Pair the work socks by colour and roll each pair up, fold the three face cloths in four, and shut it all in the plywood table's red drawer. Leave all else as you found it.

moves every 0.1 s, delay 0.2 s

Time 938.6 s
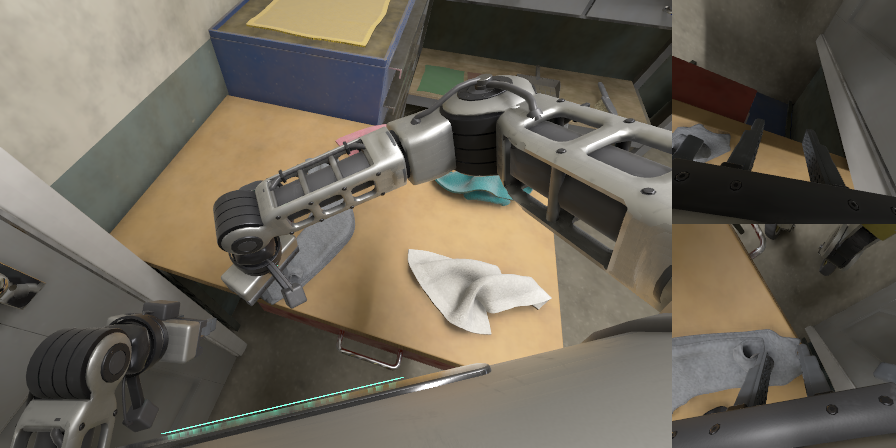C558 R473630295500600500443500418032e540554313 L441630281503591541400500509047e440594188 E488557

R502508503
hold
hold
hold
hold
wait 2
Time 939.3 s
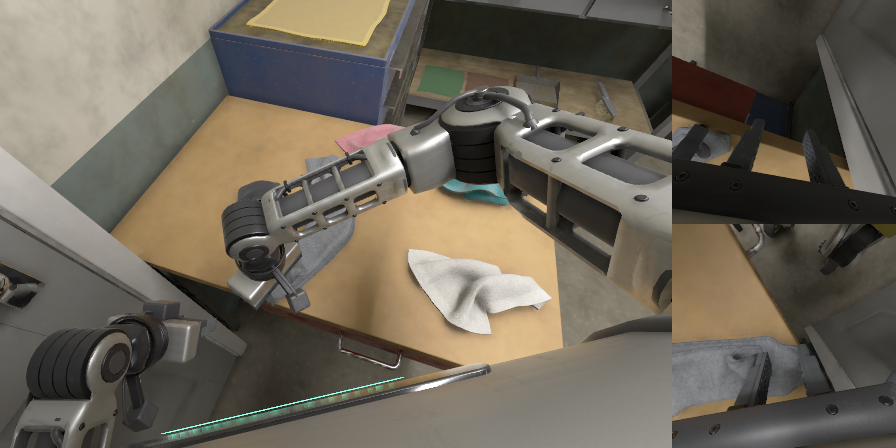C558 R473634296499600500443500418032e540556312 L441630281503591541400500509047e440594188 E488557

R501503501
hold
R501502500
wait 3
R501503501500500500491
hold
R501502500
hold
R500502499
hold
hold
R500503499
hold
R500502499
hold
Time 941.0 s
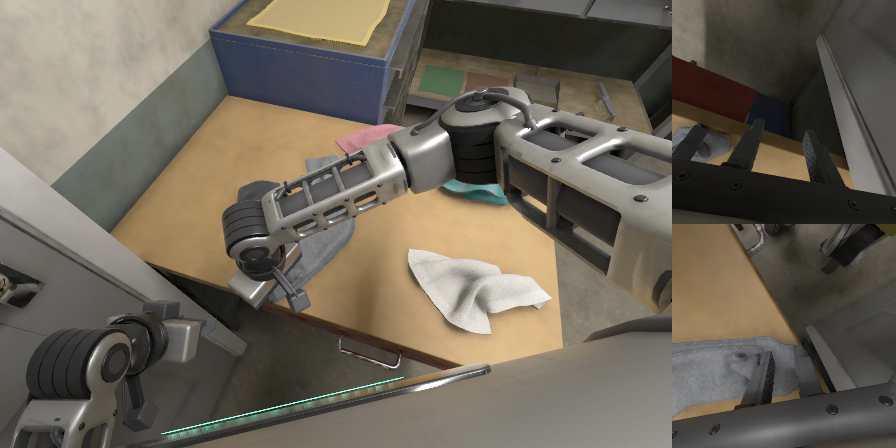C558 R473634296499600501443500418023e540556312 L441630281503591541400500509047e440594188 E488557

hold
hold
R500503499
hold
R500502499
hold
hold
hold
R500503499
hold
hold
hold
R500502499
hold
hold
hold
hold
R500503499
hold
hold
R500502499
hold
hold
hold
hold
R500503499
hold
hold
R500502499
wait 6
R500503499
hold
R500502499
hold
R500502499499500500490
R500502499499500500490
R500502499499499500492
R500502499
R500502499499500500503
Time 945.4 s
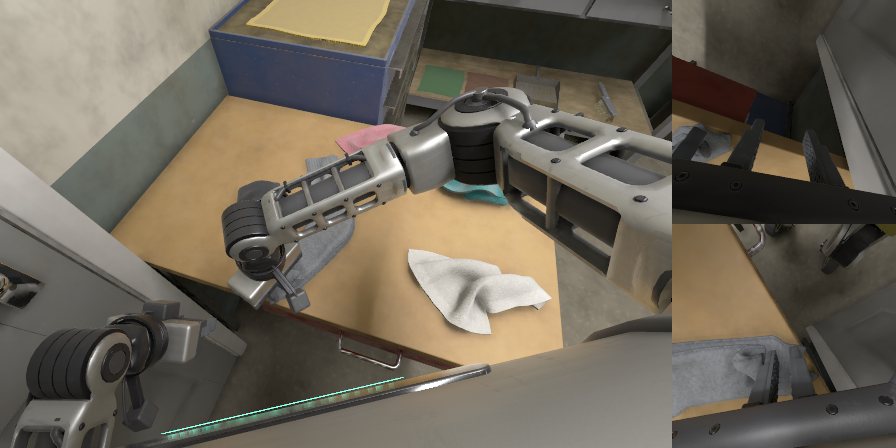C558 R473635296500600501443500418011e540557312 L441630281503591541400500509047e440594188 E488557

hold
R500502499500500500495
hold
hold
hold
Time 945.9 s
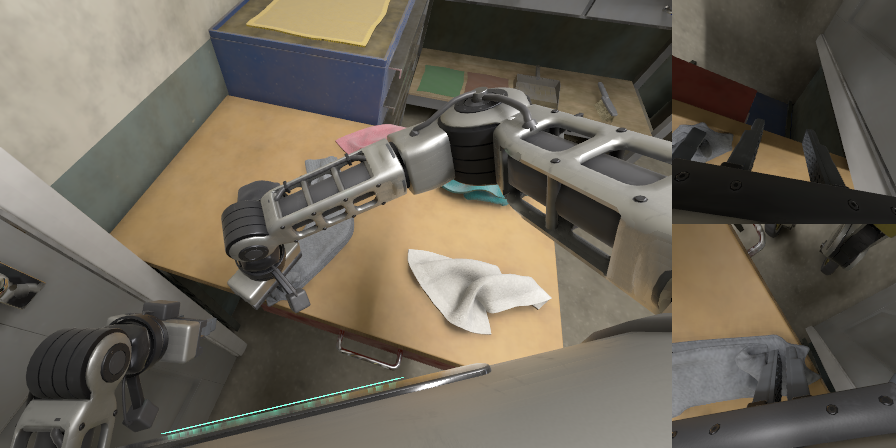C558 R473635296500600501443500418007e540557312 L441630281503591541400500509047e440594188 E488557

hold
hold
hold
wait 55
R500496500
R501490499499501500530
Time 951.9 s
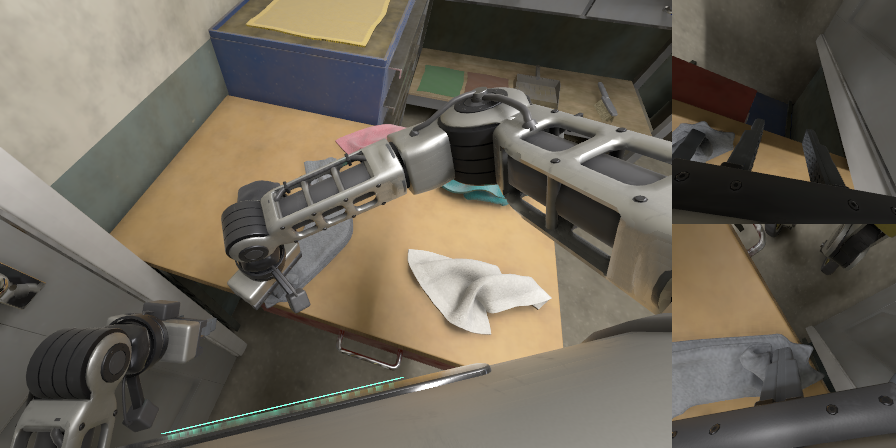C558 R473635296500600501443500418000e540557312 L441630281503591541400500509047e440594188 E488557

R501484499
R500481500499500500500
R500487500
R500495500
hold
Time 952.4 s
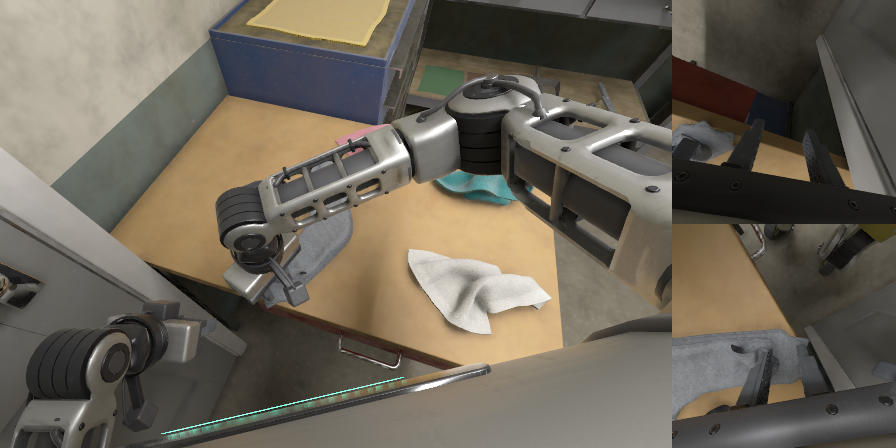C558 R473628296500600499443499418030e541554313 L441630281503591541400500509047e440594188 E488557

hold
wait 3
R497503497501500499491
R495506495502500499483
R494507493502500498500
R495507494502500498500
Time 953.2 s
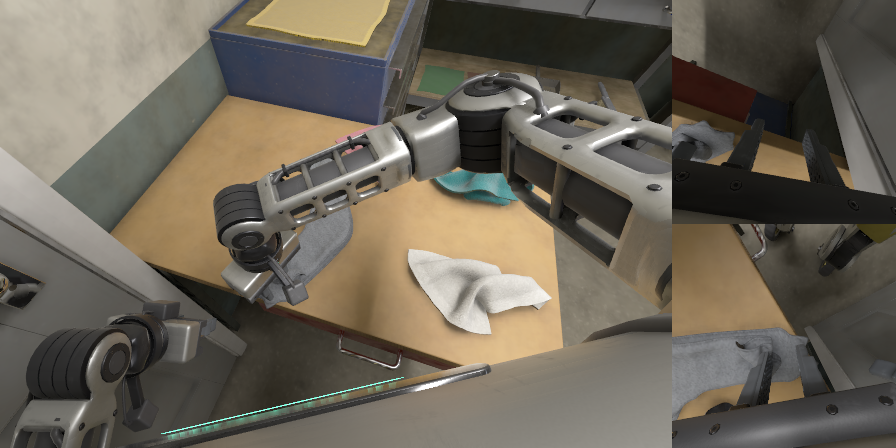C558 R473628295500600500443500418021e540554313 L441630281503591541400500509047e440594188 E488557

R498508497502500499500
R500509500
R501510502
R502509502
R501506501
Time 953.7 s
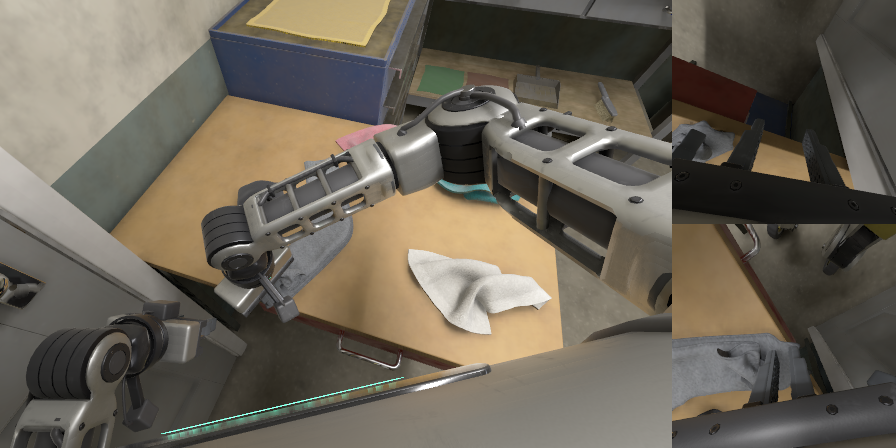C558 R471632293502600503443504418013e536556311 L441630281503591541400500509047e440594188 E488557

R500502501500500500507
R501500502
R502499503500500500511
R502500503
R502500503500500500507
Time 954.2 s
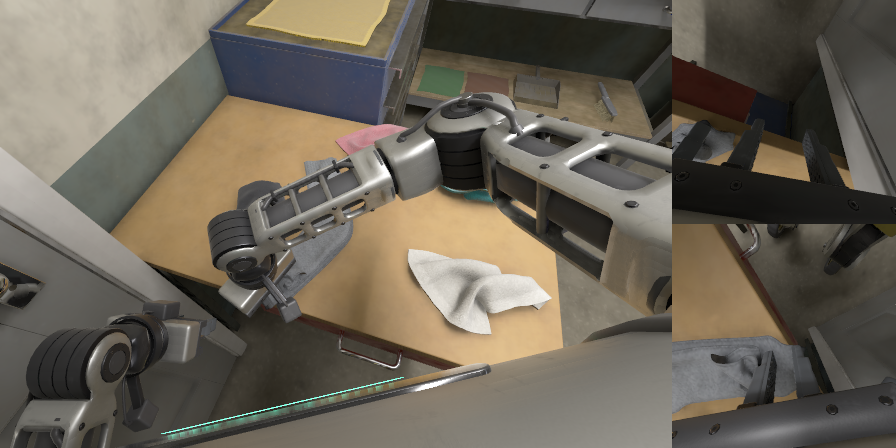C558 R472635294502600503443504418020e537557311 L441630281503591541400500509047e440594188 E488557

R503500504
R502500504
R501500502
hold
hold
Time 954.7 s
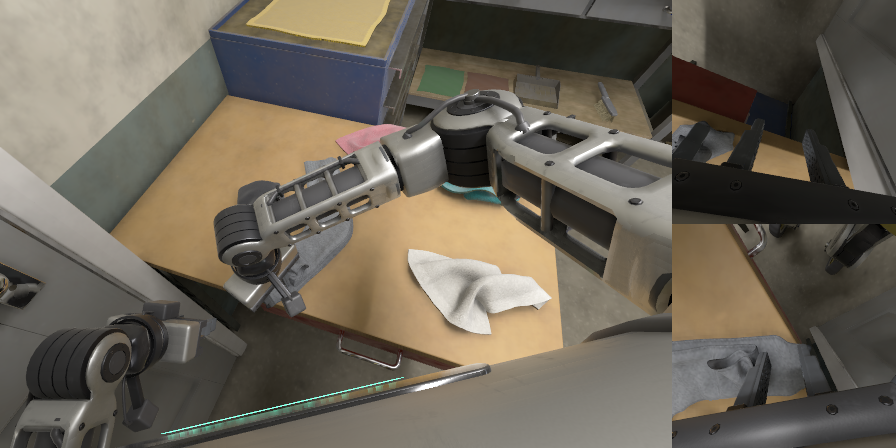C558 R473634296502600503443504418033e538557311 L441630281503591541400500509047e440594188 E488557

R500501500
R500502500
R500503500
R500503500
R500503500
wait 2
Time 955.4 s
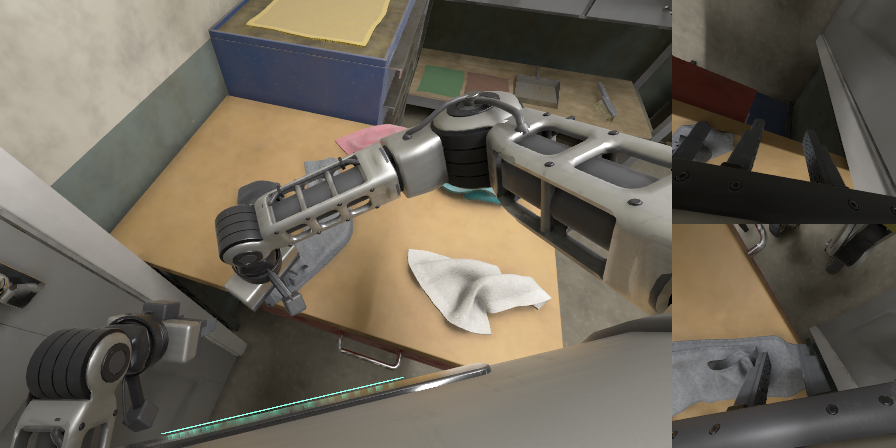C558 R473635296502600503443504418033e538557311 L441630281503591541400500509047e440594188 E488557

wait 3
R500502500500500500490
R500502500500500500490
hold
R501503500
R501503500500500500490
R501503500500500500490
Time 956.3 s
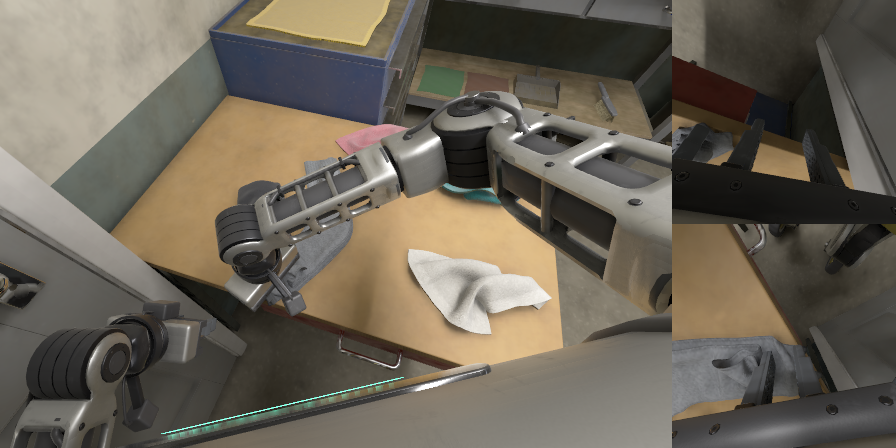C558 R473635296502600503443503418023e538557311 L441630281503591541400500509047e440594188 E488557

R501502500500500499503
R501503501
R500503500500500500492
hold
hold
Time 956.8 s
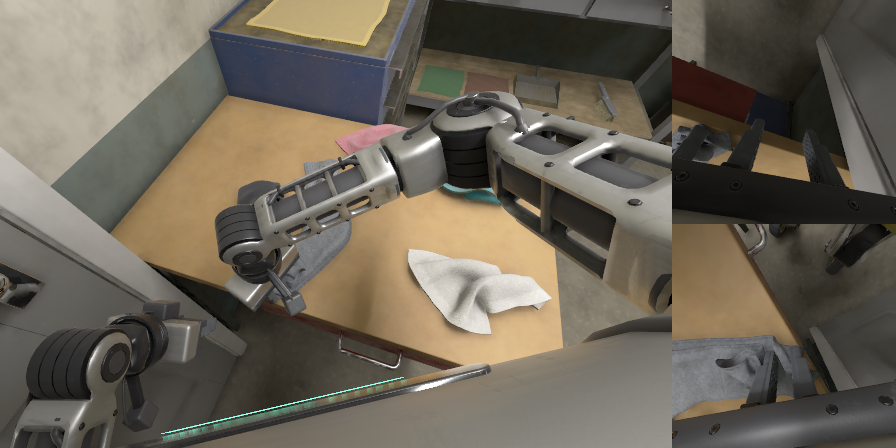C558 R473635296502600503443504418016e538557311 L441630281503591541400500509047e440594188 E488557

hold
R501503500500500500495
hold
hold
hold
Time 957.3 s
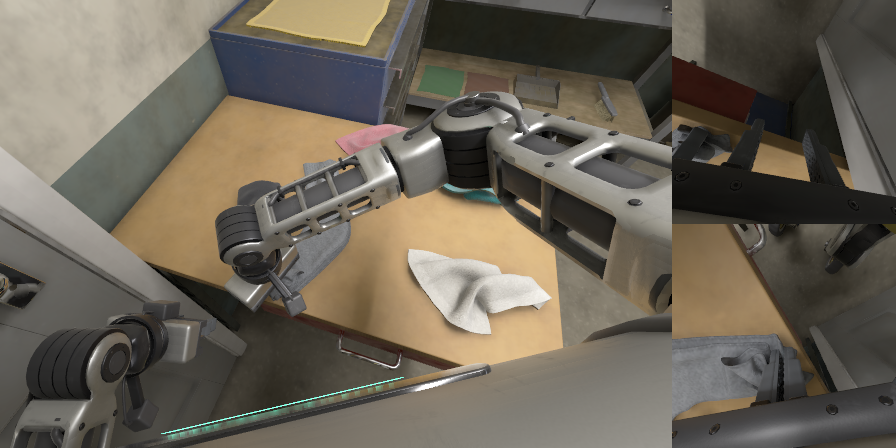C558 R473635296502600503443503418003e538557311 L441630281503591541400500509047e440594188 E488557

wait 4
R502494502495500503500
R503488503490501506500
R503484504488501508500
R503484503489500508500
R504486505489500508500
R506490506488501508500
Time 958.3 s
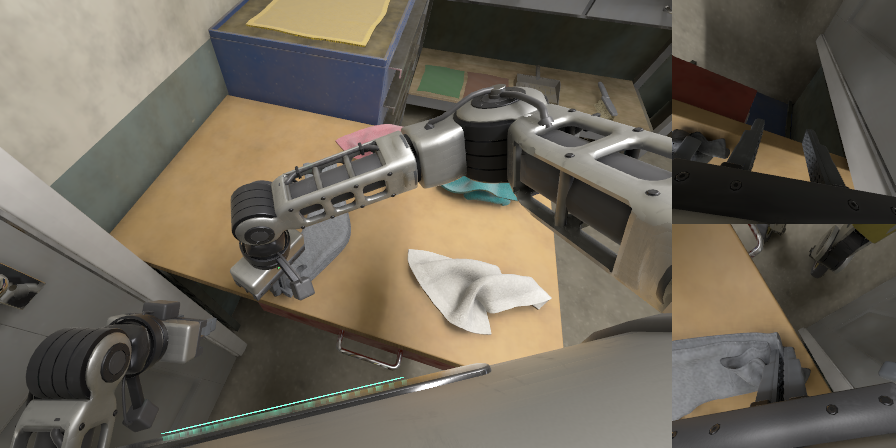C558 R474631297495599492443490419003e545556313 L441630281503591541400500509047e440594188 E488557

R507491508488501508500
R506491508489501508500
R506491508489501508500
R507492508488501508500
R508495510489501508500
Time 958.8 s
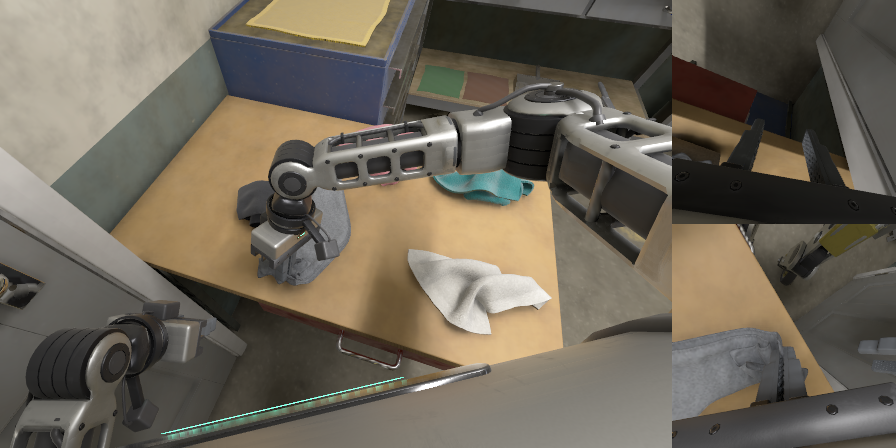C558 R477624300480594471445465424003e558557313 L441630281503591541400500509047e440594188 E488557

R509499510490500508500
R509501511490500508500
R510502511490501507500
R510502511490501507500
R509502511490501507500
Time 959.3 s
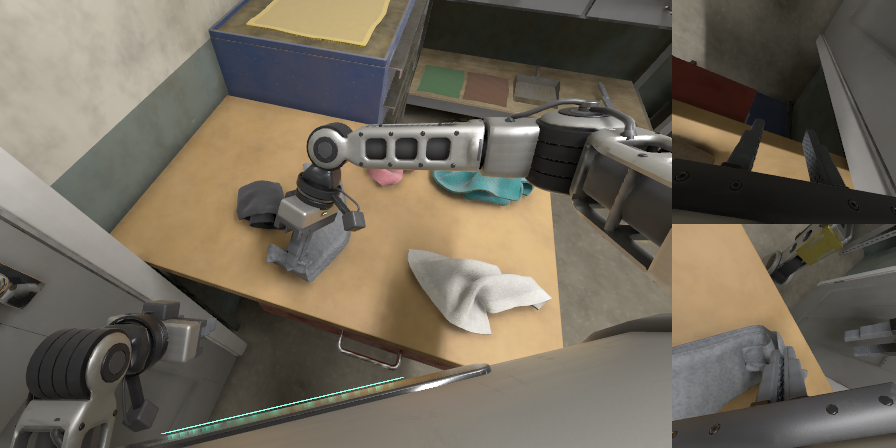C558 R481622306466582454451443434003e567561310 L441630281503591541400500509047e440594188 E488557

R509504511492501506500
R509507511494501505500
R509509510494502505500
R508509510494502505500
R508509511494502505500
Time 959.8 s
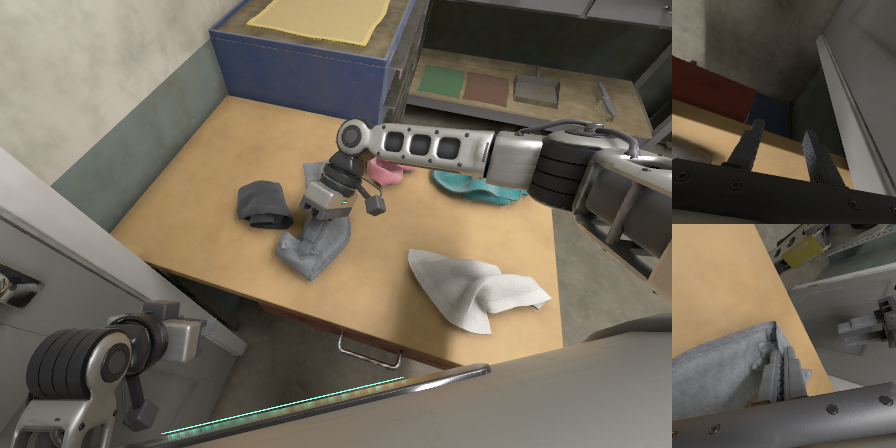C558 R486624312456569442458428445003e569565307 L441630281503591541400500509047e440594188 E488557

R508508510494501504500
R505505506496501503500
hold
hold
hold
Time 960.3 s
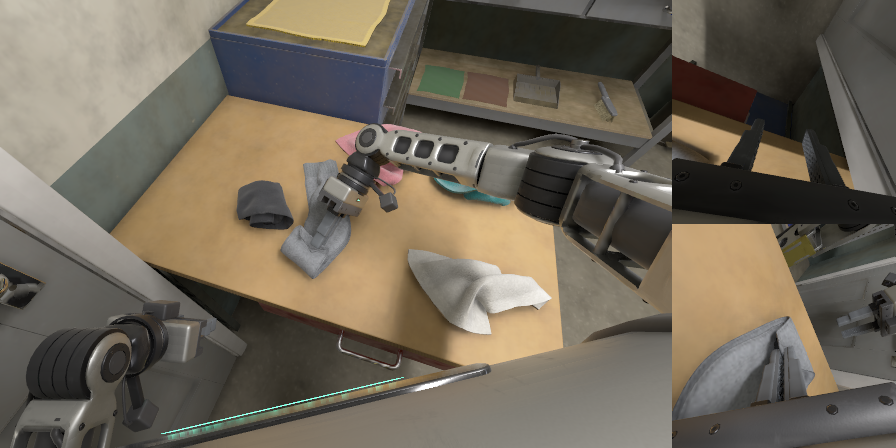C558 R490628317449559437463419455003e567569305 L441630281503591541400500509047e440594188 E488557

hold
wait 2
R502501503500499500500
R504502505500499500517
R503501505
R503499504
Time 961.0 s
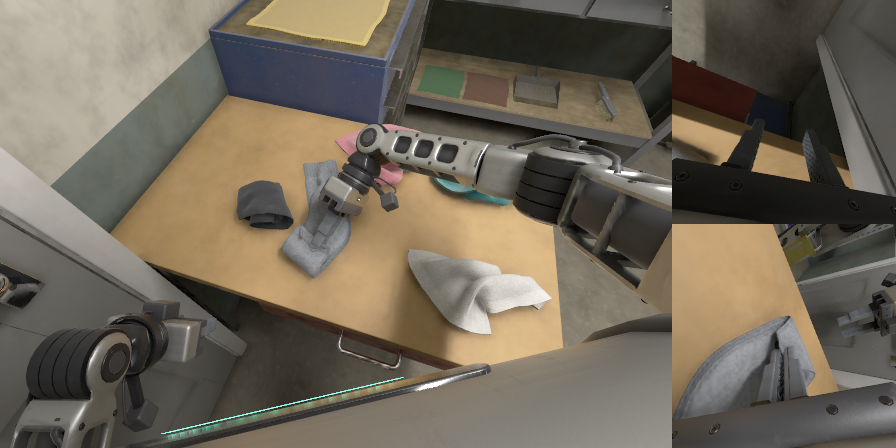C558 R491629318450559437463419454005e566569305 L441630281503591541400500509047e440594188 E488557

R504496505
R506494508
R507493509
R508494509
R508494509
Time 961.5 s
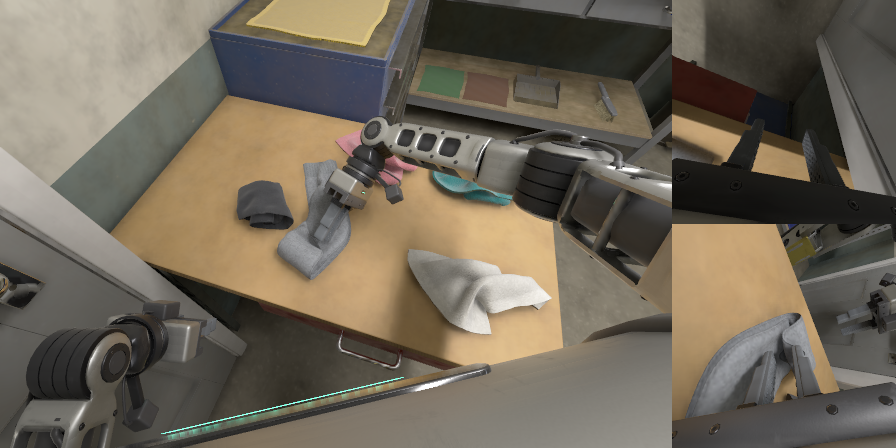C558 R493627321449559437463419454020e566568306 L441630281503591541400500509047e440594188 E488557

R507494508
R504496505
hold
hold
hold
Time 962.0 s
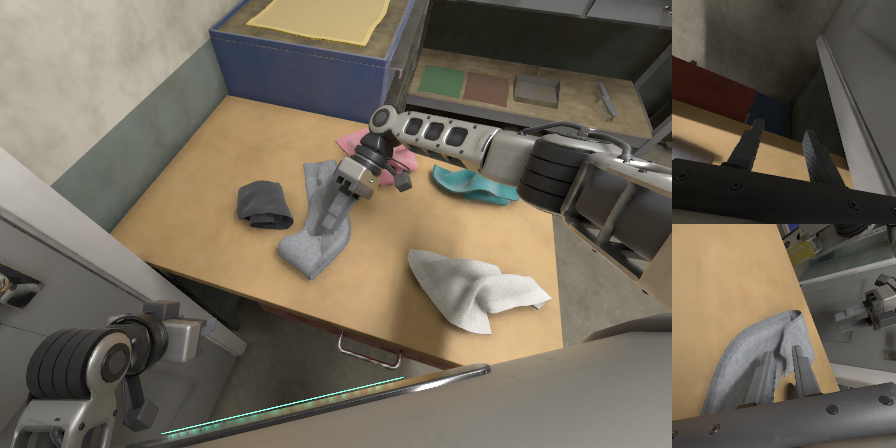C558 R496624325450559437463419454020e567566307 L441630281503591541400500509047e440594188 E488557

R496496496505500496503e509491503
R493492492510500492506
R493490490512500491500
R493490490511500491504
R492489490511500491500
R492490490512500491500
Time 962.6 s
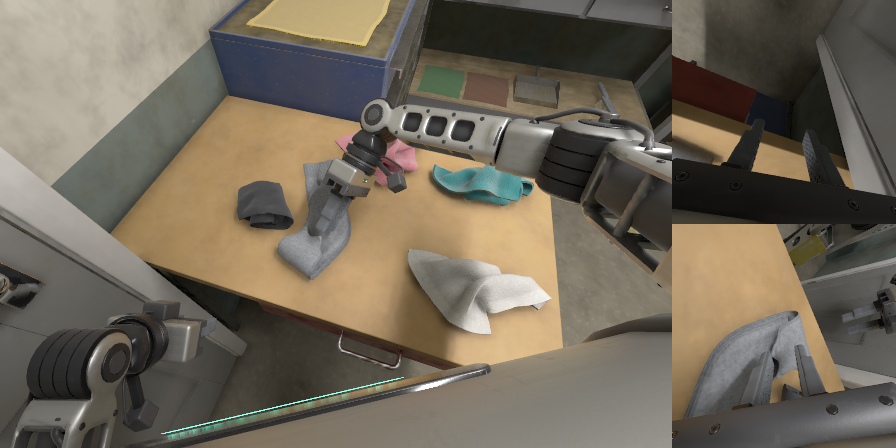C558 R494622322456570444456429445026e572562309 L441630281503591541400500509047e440594188 E488557

R493496492512500490500
R495502494512500489500
R495505495513501489500
R495505495513501489504
R495504495513501489500
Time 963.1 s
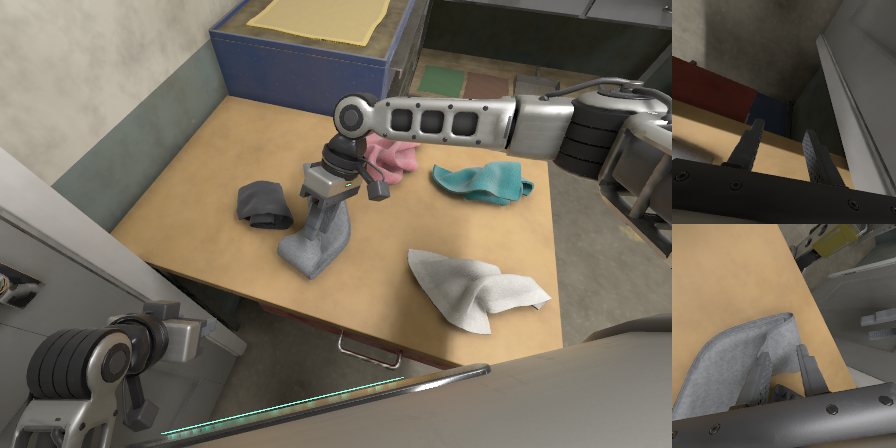C558 R490619317470588462445452432030e572555312 L441630281503591541400500509047e440594188 E488557

R495503495513501488500
R495503495513501488500e478490507
R495504495513500489503e476491506
R496503496513501489500e474492505
R496503495513501489500
